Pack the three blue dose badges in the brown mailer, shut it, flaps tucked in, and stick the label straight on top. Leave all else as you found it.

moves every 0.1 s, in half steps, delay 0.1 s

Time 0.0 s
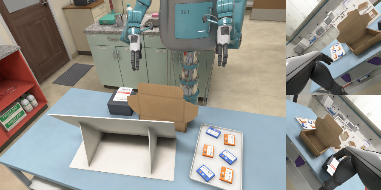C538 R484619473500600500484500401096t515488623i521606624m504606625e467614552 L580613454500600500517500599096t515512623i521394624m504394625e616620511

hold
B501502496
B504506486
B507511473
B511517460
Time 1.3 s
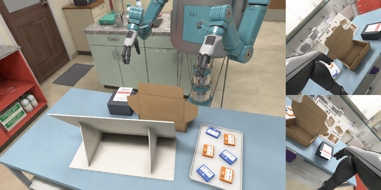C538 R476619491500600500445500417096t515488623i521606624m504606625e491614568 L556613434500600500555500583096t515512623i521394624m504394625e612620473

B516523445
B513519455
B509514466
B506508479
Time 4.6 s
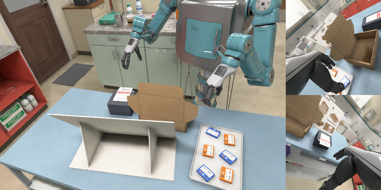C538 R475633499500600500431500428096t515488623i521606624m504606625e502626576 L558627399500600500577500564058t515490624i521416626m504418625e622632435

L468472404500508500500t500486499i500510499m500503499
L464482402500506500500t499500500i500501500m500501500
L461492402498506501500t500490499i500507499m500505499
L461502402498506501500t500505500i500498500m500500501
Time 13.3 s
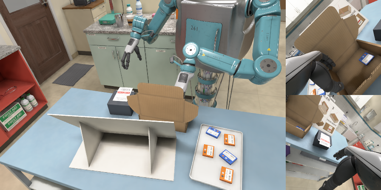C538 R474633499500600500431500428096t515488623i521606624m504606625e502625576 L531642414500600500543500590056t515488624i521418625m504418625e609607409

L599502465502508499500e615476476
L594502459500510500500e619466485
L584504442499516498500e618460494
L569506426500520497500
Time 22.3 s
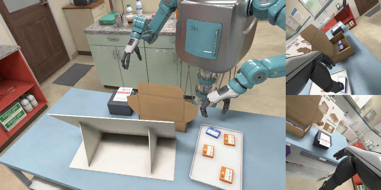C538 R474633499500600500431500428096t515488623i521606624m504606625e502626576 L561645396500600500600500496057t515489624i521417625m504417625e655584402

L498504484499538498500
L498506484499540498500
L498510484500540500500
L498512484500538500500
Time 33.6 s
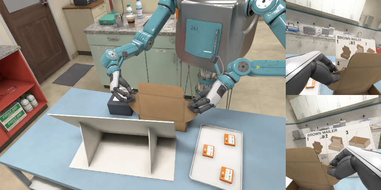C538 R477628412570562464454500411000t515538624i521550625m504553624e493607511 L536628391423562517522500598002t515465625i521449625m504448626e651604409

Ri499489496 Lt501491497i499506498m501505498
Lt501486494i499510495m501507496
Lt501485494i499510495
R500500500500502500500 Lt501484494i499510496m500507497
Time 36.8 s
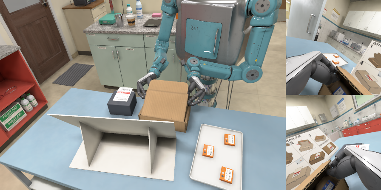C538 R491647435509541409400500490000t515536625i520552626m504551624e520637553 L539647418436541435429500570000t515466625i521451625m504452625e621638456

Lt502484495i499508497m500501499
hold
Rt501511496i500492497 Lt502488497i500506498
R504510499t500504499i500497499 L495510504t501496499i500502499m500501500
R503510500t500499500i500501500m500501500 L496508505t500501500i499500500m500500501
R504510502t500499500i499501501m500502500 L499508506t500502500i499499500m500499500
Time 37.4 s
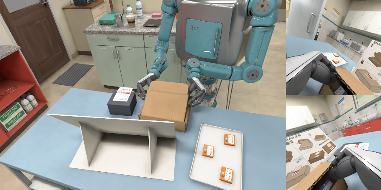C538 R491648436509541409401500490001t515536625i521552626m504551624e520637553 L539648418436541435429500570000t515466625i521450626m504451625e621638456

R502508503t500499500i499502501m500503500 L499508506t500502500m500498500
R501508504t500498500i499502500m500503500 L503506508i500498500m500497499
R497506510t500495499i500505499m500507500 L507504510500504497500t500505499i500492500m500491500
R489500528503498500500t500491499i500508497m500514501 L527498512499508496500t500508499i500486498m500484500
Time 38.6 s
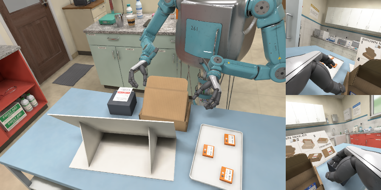C538 R484638451516556419405486471025t515527624i521567625m504567625e496624570 L552644414425551457456512589066t515495625i521414626m504414625e647632442

R526452515520478523500 L496492465495534484500
R534450499520476523500 L496492465495534484500
R542450483520476523500 L494492465497536482500e528438434
R549448468520476523500 L494494465497536482500e525434436
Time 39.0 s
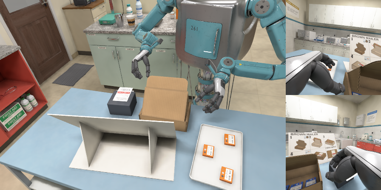C538 R491627455518572433416475451024t515527625i521567625m504566625e486615570 L551642407424560477485518597065t515494625i521414626m504413625e655622429

R553448458518476521500 L494496465495534484500e522436446
R555448454520476523500 L494498465495534484500
R558450454520476523500 L492498466497534482500
R561456452520476523500e490468387 L490500467498534484500
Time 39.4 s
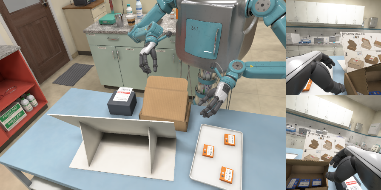C538 R500618449516582445429470436024t515527625i521567625m504566625e481612552 L549641401427568492509522597065t515494625i521414626m504413625e659608417

R564464449518478521500e499464386 L489502468498536484500
R569474448518478521500 L490504470497536482500
R572484449518476521500 L489502468497534482500
R568490451518478521500 L489504468495534484500
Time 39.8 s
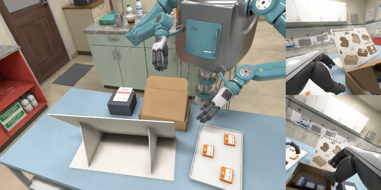C538 R515610438508592461448470420024t515527625i521567625m504566625e481605527 L547642394438578510540520589065t515494625i521414626m504413625e659598410

R564492455514482519500 L489506468496534485500
R551496464511486514500 L488506471498534484500
R536498475507488510500 L488504474496530485500
R518498487504494505500 L490502480496524488500
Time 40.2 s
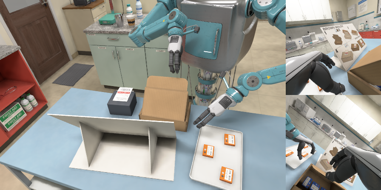C538 R528608429500596472464474410024t515527625i521567625m504566625e487599510 L545644388452585522563516576065t515494625i521414626m504413625e654590404

R508500497501498502500 L493502488498518491500
L497500492
hold
hold
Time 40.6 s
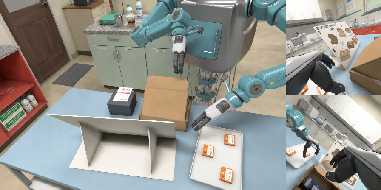C538 R531608428498597474467475409024t515527625i521567625m504566625e489598507 L544644385460588526573513567065t515494625i521414626m504413625e650585400

hold
R498504501t500505500i500496500m500495500 L492506506499510496500
R501508504498498501500 L481512512497520490500
R499510506496498501500t500505500i500496500m500495500 L474516515496528485500e451482482
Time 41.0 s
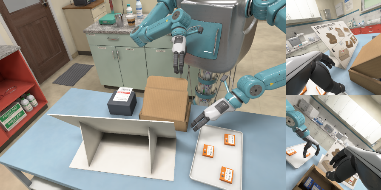C538 R531608428498597474468475409020t515529625i521565625m504564625e489598507 L543645386463589527577512563065t515494625i521414626m504413625e649585400

R499510506t500505500i500496500m500495500 L470518517497530482500e445486484
R502510506496500501500t500505500i500496500m500495500 L466520521497532482500
R502510506t500505500i500496500m500495500 L462526526496532485500
R502510506497498502500t500505500i500496500m500495500 L456526528497522490500
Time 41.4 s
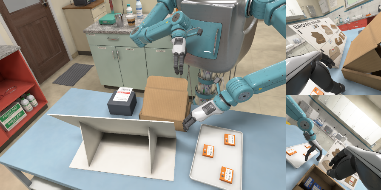C538 R531611429497596471469472409008t515535625i521560625m504557625e488600510 L537649390481593532590503544065t515494625i521414626m504413625e638583397

R502510506t500505500i500496500m500495500 L458526531498512494500
R502508506496498501500t500505500i500495500m500495500 L473520530
R502510503t500504500i500495500 L490512527
R500522497i500495500e496506508 L498506517500500500500
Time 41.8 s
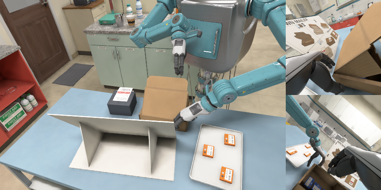C538 R531612430497595469470470410000t515541625i521555625m504552626e488602512 L531654395488594532593500537065t515494625i521414626m504413625e627586397

R500534493498500501500t501510497i499495498m500497499 L499502506
R500538500492500503500t502522491i498487494m500493496
R505536514485500504500t501514494i499492496m500496497
R507538522482500506500t501510496i500494498m500497499
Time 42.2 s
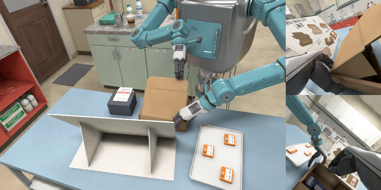C538 R531619430496593465471465411000t514544624i520552625m504549625e488604514 L530655397488594532593500537066t515494625i521412625m504413625e627587397

R508540524480500507500t501506498i500497499m501498500
R507540522478500507500t501507498i500496499
R504540519474500509500t501508497i500495498m500497499 Li501503500
R502538516470502510500t501510496i500494497m500497498e508534551 Li502504500
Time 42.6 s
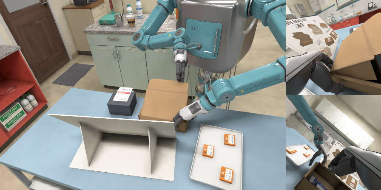C538 R533625435491587451473450418000t515543624i521553626m504549625e488612523 L530655397487594532593500537067t515494625i520411625m504413625e627587397

R501536512466502511500t501511496i499493497e510532550 Li502505500
R500534507464500512500t501512496m500497498 Li502506500
R501536504464500512500t502513495i499492497m500496498 Li502507500
R497540500464500512500t502513495 Li502509500
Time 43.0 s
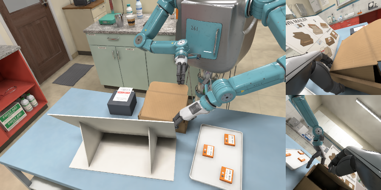C538 R534631437485571431477430432000t515544624i521553625m504549625e491619534 L530655397487594531593500538068t515494625i520408625m504413625e627587397

R495544494467500512500t502514495i499491497m501495498 Li503511500
R494544485t502515494i499490496 Li503513501
R489538476498502501500t502516493m501495497 Li503515501
R485528466516502495500t502517493i499489495m501494497e498492474 Li504518501
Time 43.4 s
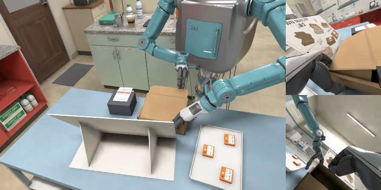C538 R534637437481557420482418446000t515545624i521552625m504549625e495624540 L530654396487594531592500539070t515494625i518404624m504413625e627586397

R482518463528502491500t502519492e488482464 Li506522501
R484510465533500490500i498490495 Li506523501
R491508474532500489500t502519492i498491496 Li503516500
R494504485520500493500i499491496m500496497 Li501509500
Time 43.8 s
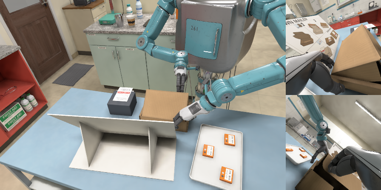C538 R532642431485572433478431431000t514544624i521551624m505548625e494622535 L530655397487594531593500538063t515494625i523420625m504413625e627587397

Rt503519492i500490496 Li501505500
Rt503520491i499489495 Li501502500
Rt503521491i499489495m500495497 Li501500500
Rt503522490i499488494m500494497 Li500498500
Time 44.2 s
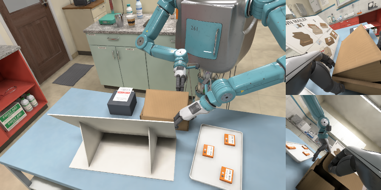C538 R532643430487576437476436427000t514544624i521551624m505549624e493620532 L530655397487594532593500537061t515494625i523423626m504413625e627587397

Rt504523490i499487494 Li500497500
Rt503520491i498489495m500495497 Li500496500
Rt502511495i499495498m499498499 Li499496500
Rt501502498i501500500m499501500 Li499497500
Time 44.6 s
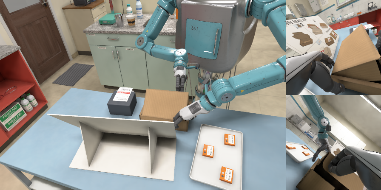C538 R532643430487576437476436427000t514545624i521551625m504549624e493620532 L530655397487594532593500537064t515494625i522417626m504413625e627587397

Rt500500499i501501500m499501501 Li499498500
hold
hold
hold
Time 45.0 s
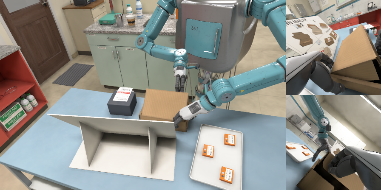C538 R532643430487576437476436427000t514543623i522552625m503550625e493620532 L530655398487594532593500537065t515494625i521414626m504413625e627587397

L500490500i501500500
L500478500
Rm501500500 L502472509
L506474521e512484496
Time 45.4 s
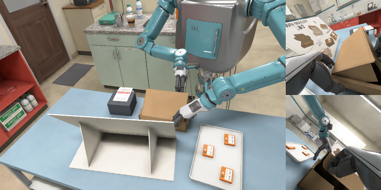C538 R532643430487576437476436427000t514543623i522552625m503550625e493620532 L530652398487594532593500537066t515494625i521412625m504413625e628586396

L510470537e516480495
L516468548i500502500
R498502497 L518466554
L520468553
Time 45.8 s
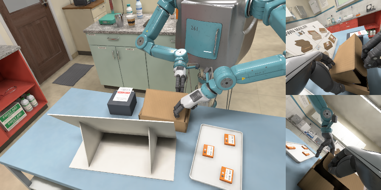C538 R532643430487576437476436427000t514543623i522552625m504550625e493620532 L533645406487594531593500537066t515494625i521412625m504413625e631582396

R496504495494500502500 L515476546i500503499
R496506495488500504500 L510488537i501503500
R495510494484500505500 L506500525i501503500
R496512491480500507500 L505506514i501503500
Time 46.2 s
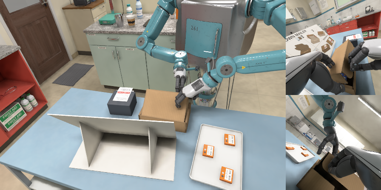C538 R531643430486573433477432431000t514543623i522551624m504549625e494621533 L535640414487594531593501537067t515494625i521412625m504412625e635581396

R494514489479502508500 L503510508i500504500
R497514490480500507500 L503510508
R497512492485500504500 L503512510i500504501m501503501
R499512496490500503500m500501500 L503514510m501504501
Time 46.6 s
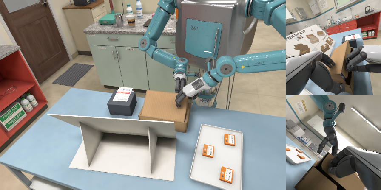C538 R530646428482563425481423440000t514542624i522551624m504548625e497624535 L536640415487594531593501537067t515494625i521413625m504411625e636582396

R500510497494500502500t500503499 L504516512
R500508500 L504518512m501505500
R502504503i500501501 L505522514m501506500
R503502508 L504524515
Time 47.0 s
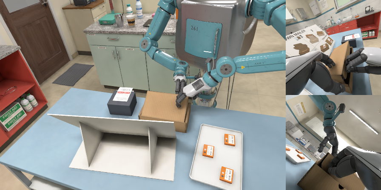C538 R531648428481559422482420443000t514542624i522552624m504547624e499626536 L536642416486594531593502538066t515494625i521415626m503411625e636582396

R503498510 L504524515i500499500m502507500
R503496510t500503499m499502501e495496504 L504522512i500498500m502508500
R502498506 L504518509
hold
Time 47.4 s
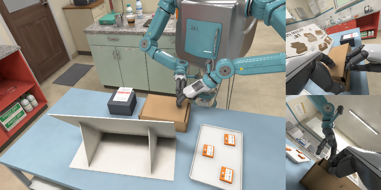C538 R532648431481559422482420444000t514543623i522552625m504550625e498626537 L537645418486594531593501537064t515494625i521415626m505414625e636584397

Li500499500
Rm501500500 Lm499504501
R497496502t501502499 L501508502m499503501
R488480514497502502500t501496500i501505501m500505501 L502516503
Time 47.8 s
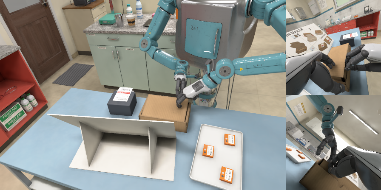C538 R532648431481559422482419444000t514543623i522552625m504550625e498626537 L537645418486594531593501537065t515494625i522414626m505415625e636584397

R474464525495504504500t500485501i502514501m500511501 L503524508
R449462528494506505500t500479501i500518501m500520501 L503526508m499502500
R426470525492510506500t500483500i499515500m500516500e461476534 L503524508
R409480519490510510500e461474532 L501520504m499500500
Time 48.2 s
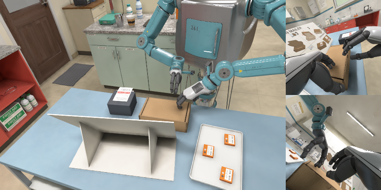C538 R526642435478556420482417446018t515530624i523565626m504561626e494624543 L537648420487594531593501537064t515494625i522414626m504416626e636586397

R400488513490512510500t500497500i499502499e466474528 L501516502
R397494513490512510500e470476527 Lm500499500
R397498520488512511500e474476529 L504514502502498496500m500498501
R405504537488512511500 Lm500497501
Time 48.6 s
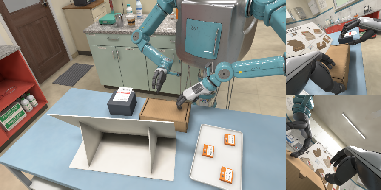C538 R505639439468549419484413454035t515521624i522572625m504571626e486618549 L537649420486594531593502537064t515494625i522414626m504416625e636587397

R415508557488514511500t500501500 L503512500502500496500
R432516576490514510500
R448520587490512510500 Lm499497502
R457524592490510510500e496486555 L501512502
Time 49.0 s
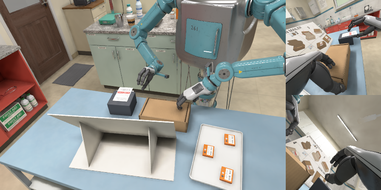C538 R485640453456538419488408464034t515522624i522572625m504571626e483614559 L538649420486594531593502537064t515494625i522414626m504415624e636587398

R460526593490512510500e499486548 Lm499496502
R458530577490512510500
R456534555490510510500 Lm500495502
R459532526493508508500 L500514500
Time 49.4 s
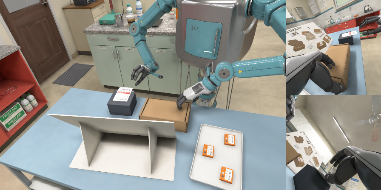C538 R476646470447528420492405471034t515522624i522572625m504571626e483612570 L538649420486594531593502537065t515494625i522414626m504415625e636587397

R466528501495508504500
R480518493 Lm499494502
hold
hold
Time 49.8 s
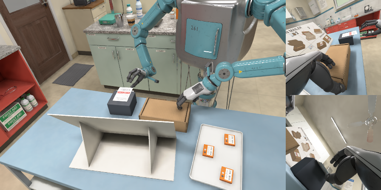C538 R470650472443524421494403475034t515522624i522572625m504571626e485615568 L537649420486594531593502537064t515494625i522414626m504415625e636587397

R499500498500500500500 Lm499493501
R499500498 Lm499492501
R498500497t500502500i499497500m500496499 L500510500t500499500i500501500m500500501
R489500486t500504500i499495500m500494499 L498494494t500497500i500504500m500504501
R481502474t500504500i500495500 L495478486502502496500
R479500468t500504500i500495500m500496500 L486468475499504498500t500497500i500504500m500505500
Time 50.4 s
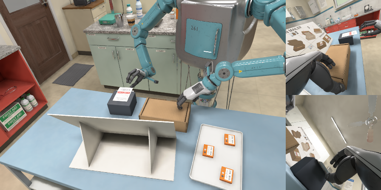C538 R468650470443524421494403475027t515525624i521568625m504566625e485615567 L537648420487594531593500537061t515492625i522416626m504417626e636587397

R479500468t500503500i500495500m500496500 L482468466496504498500t500497500i500504500m500506500e483470490
R480500473t500503500i500495500m500496500 L478474461495506496500i500504500m500506500
R483500478t500504500i500495500m500496500 L476480458493506498500t500497500i500505500m500506500
R489500486t500504500i500495500m500496500 L475482456493506498500t500497500i500506500m500506500
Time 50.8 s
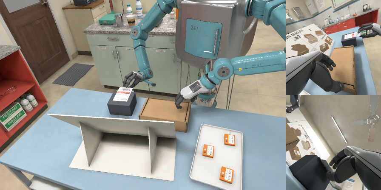C538 R464651464443524421494403475018t515528624i521562625m504562625e485616562 L534642412490595529594500534052t515489625i521421626m504424626e633581395

Rt500504500i500495500m500496500 L476482458494508499500t500496500i500506500m500506500
R500500500t500504500i500494500m500496500 L480484463494506499500t500496500i500506500m500506500
Rt500504500i500494500m500496500 L484488472496504498500t500495500i500506500m500506500
Rt500504500i500494499m500495500 L490492483t500495500i500507500m500506500
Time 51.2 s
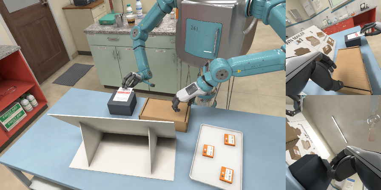C538 R463650462443524421494403475008t515533624i521556626m504557625e485616560 L529639404492596526596500529040t515485625i521428626m504432626e628579395

Rt500504500i500499499m500495500 Lt500494500i500507500m500506500
Rt500504500m500496500 Lt500494500i500507500m500506500
Rt500504500m501500500 Lt500494499i500507499m500506499
Rt500504500 Lt500493499i500507499m500506499
